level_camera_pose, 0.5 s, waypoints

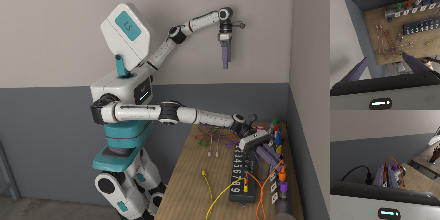R 363 685 974, 47 36 -81, -87 1 -50, 13. L 290 442 1617, 0 100 0, -31 0 -95, 128. Base. Camera 1659, -4 39 92, 99 11 0
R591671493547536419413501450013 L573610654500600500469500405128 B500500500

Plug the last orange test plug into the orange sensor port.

R590677493546539420413500450000 L573611654500600500469500405128
